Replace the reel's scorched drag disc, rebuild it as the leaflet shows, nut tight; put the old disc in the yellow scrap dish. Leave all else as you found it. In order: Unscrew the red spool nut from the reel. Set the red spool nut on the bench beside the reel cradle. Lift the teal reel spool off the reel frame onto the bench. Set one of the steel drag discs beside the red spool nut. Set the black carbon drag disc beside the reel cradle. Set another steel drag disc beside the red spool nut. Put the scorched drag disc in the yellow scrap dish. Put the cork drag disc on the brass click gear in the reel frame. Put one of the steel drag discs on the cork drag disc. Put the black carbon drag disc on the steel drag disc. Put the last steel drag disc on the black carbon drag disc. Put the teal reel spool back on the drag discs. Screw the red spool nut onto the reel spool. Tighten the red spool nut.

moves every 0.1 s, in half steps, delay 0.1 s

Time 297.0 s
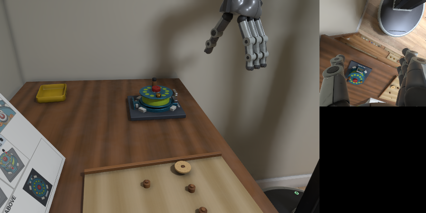C527 R557542430500600500559500419152t500408676i530590678m500590678r470590678e638420406

hold
B504500496
B515500486
B530499472
B543498460
R498502501 B552498452
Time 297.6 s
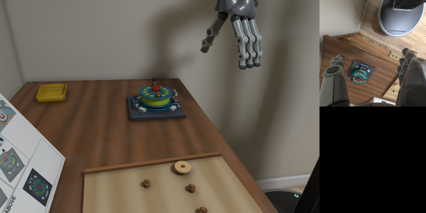C527 R550542432500600500552500415152t500408676i530590678m500590678r470590678e629420402

B557497448
B558497446
B553498451
B545498459
B534499469
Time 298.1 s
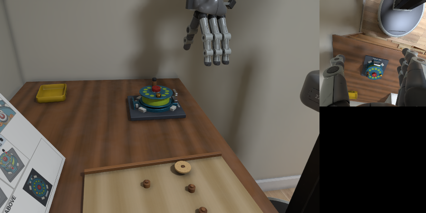C527 R534542438500600500537500407152t500408676i530590678m500590678r470590678e608420396

B520499483
R499498498
hold
hold
hold
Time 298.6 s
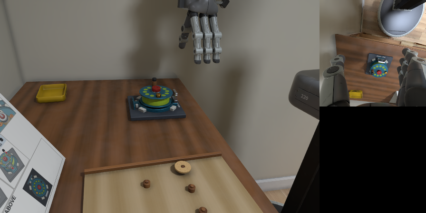C527 R530542440500600500533500405152t500408676i530590678m500590678r470590678e600420394

R500500500
hold
hold
hold
Ri500502499r500502499
Ri500510495r500510495
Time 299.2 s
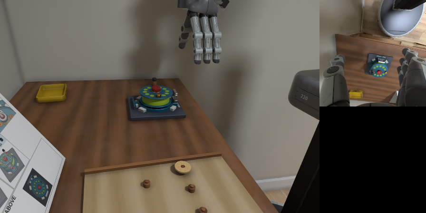C527 R530542440500600500533500405152t500408676i530590678m500590678r470590678e600420394

Ri500520490r500520490
Ri500523487r500523487
Ri500524484r500524484
hold
Ri500510492r500510492
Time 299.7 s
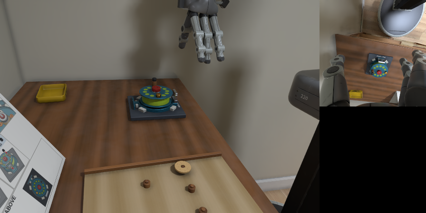C527 R530542440500600500533500405152t500407676i530615665m500590678r470615665e600420394

hold
hold
R494502496500532500500t500508500m500493500
R487504490500566500500t500512500m500488500
R484504487500582500500t500511500m500489500
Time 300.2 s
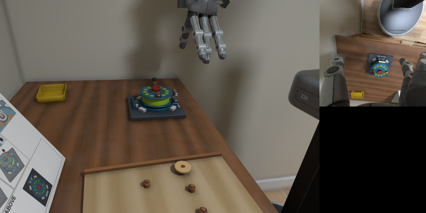C527 R529542440500600500516500401151t500412677i530624657m500586679r470624657e599421394

R484504487500586500500t500509499m500490499
R484506487500590500500t500508499m500489499
R482506488500590500500t500507500m500489500
R484504487500590500500t500507500m500488500
R484504487500590500500t500507500m500488500
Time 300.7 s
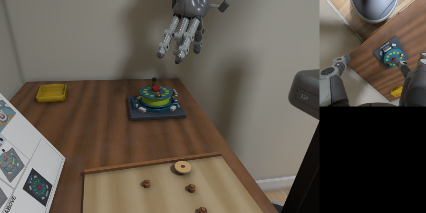C527 R525543436500600500444500417121t500425676i530624657m500569678r470624657e597421394

R484506487501590502500t500507500m500488500
R484506487501590502500t500508499m500488500
R484504487500588500500t500508499m500488499
R481504486500588500500t500509499m500488494
R482506488501590502500t500509500m500488489
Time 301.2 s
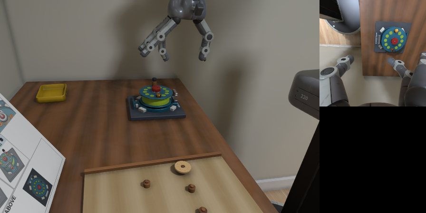C527 R520545433500600500401500490093t500435676i530624657m500551678r470624657e593422394

R484506487499590503500t500510500m500487484e493502503
R483506486498590501500t500510500m500489488e492504506
R482506488500590500500t500510499m500489493
R482504488500590500500t500512491m500496498
R483504486501590502500t500512487m500495499
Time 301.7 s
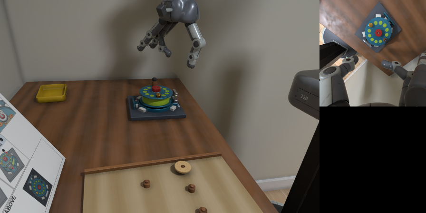C527 R515547429500600500434500575057t500450675i530624657m500530660r470624657e589423394

R484506487501590502500t500512484
R483506486500592500500t500511489m500497500
R481504486498594501500t500509494
R481506486498594501500t500507498
R484506487500594500500t500495504m500498499
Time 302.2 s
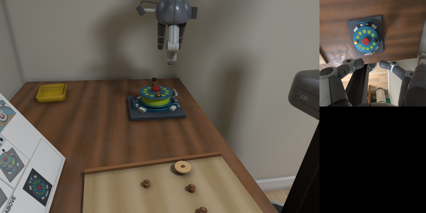C527 R511548426500600500508500600036t500467658i530624657m500526660r470624657e586423392

R481506486500594500500t500498503i500497503m500492497r500497503
R481504486501594502500t500503500i500500499m500501500r500500499
R482506488501594502500m500502501r500501499e487502495
R484506487500594500500i500502498r500502498e486504497
R482506488500594500500
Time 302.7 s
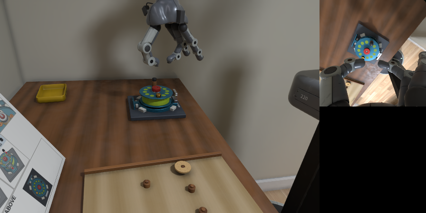C527 R505550422500600500588500547032t500470658i530623657m500525660r470624657e580425390

R481504486500590500500
R486504488500574500500
R490504491500556500500
R494502496500530500500
R497500499501510502500
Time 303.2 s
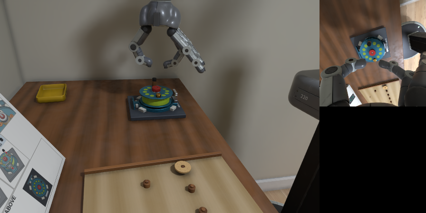C527 R502551419500600500598500482031t500471658i530625656m500526660r470625657e577426387

hold
R502498499500498500500
hold
R500500500
hold
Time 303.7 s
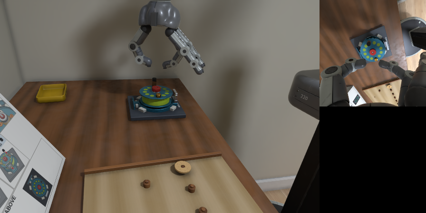C527 R501551419500600500598500478031t500471658i530625657m500526660r470625657e577426387

hold
R502528499500494500500
R502554499500488500500
R502566499500490500500
R502564499
R502554499500498500500
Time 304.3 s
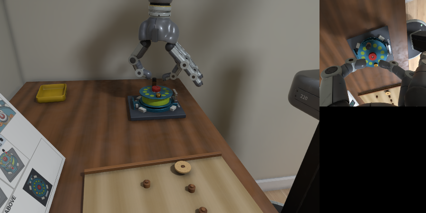C527 R502562419500600500599500484031t500471658i530625657m500526660r470625657e572428389

R500540500e480512515
R500520500
hold
hold
hold
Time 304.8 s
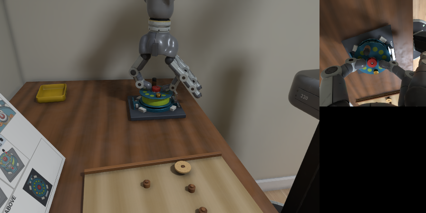C527 R502569418500600500599500485031t500471658i530625657m500526660r470625657e567431391

hold
Rt500505500m500495500
R500500500500498500500
R501500502500496500500m500495500
R501500502500496500500t500499500m500495500
Rt500501499i500499501m500496498r500499501
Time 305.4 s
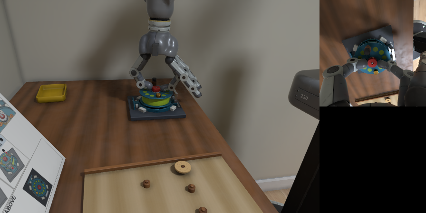C527 R502569419500600500599500487023t500475658i530625657m500521660r470625657e567431391

R500500500500498500500t500508495i500494505m500486492r500494505
R500500500500496500500t500515492i500493506m500477486r500493506
R500500500500496500500t500516491i500492506m500475485r500492506
R500498500500496500500t500517492i500492506m500475485r500492506
R500498500500496500500i500492506r500492506
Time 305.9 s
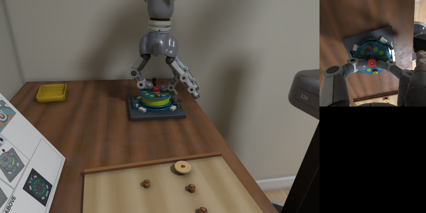C527 R502569419500600500599500490019t500476657i530617663m500519659r470617663e567431392

R500498500500488500500i500492505m500474485r500492505
R500500500500472500500i500492505r500492505
R501500502500440500500i500492505r500492505
R500502500500412500500i500492505r500492505
R500502500500400500500i500492505r500492505
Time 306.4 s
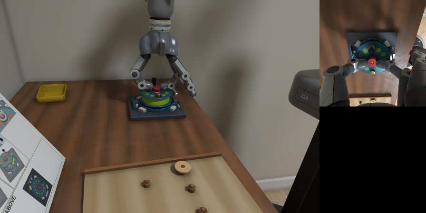C527 R502569419500600500595500533019t500477657i530604672m500519660r470604672e568431394

R500502500500398500500i500492504m500474484r500492504e510502528
R500502500500396500500
R500502500500396500500
R500502500502398499500i500497501r500497501
R500502500502400499500e507506527
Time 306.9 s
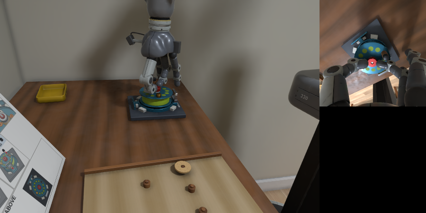C527 R502569419500600500535500594019t500477657i530596676m500519659r470596676e571431400

R499502498500398500500
R497502499500398500500
R497504499500398500500
R499504498500398500500
R499502498500400500500e509508531
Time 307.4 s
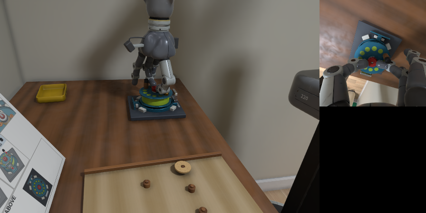C527 R501569419500600500441500581019t500477657i530594676m500519659r470594676e573432406

R499504498502400499500
R499504498500398500500
R499504498499398498500
R499504498500400500500e509512531
R501504497500398500500
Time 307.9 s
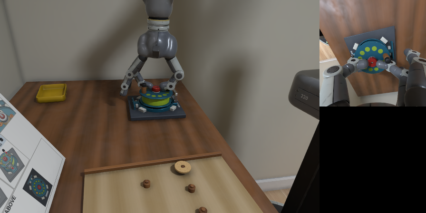C527 R501569419500600500400500497019t500477657i530594676m500519659r470594676e575434414

R501504497500398500500
R501504497500398500500
R501504497500398500500e510516535
R501504497500400500500
R502504499499400498500
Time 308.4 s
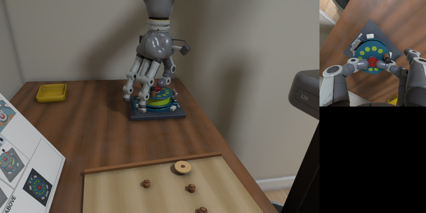C527 R501569419500600500446500416019t500477657i530594676m500519659r470594676e578437422

R502504499499398498500
R502504499500398500500e510518533
R502504499500406500500
R502504499500442500500
R502504499500480500500
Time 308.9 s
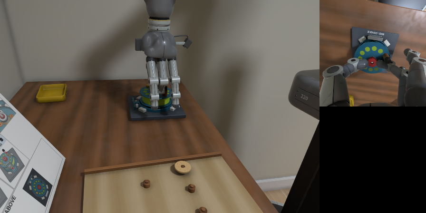C527 R501568418500600500534500406019t500477657i530594676m500519659r470594676e580441430

hold
hold
R502504499499504498500t500512494m500479488
Rt500504498m500492497
R502504499500504500500t500499500m500501500
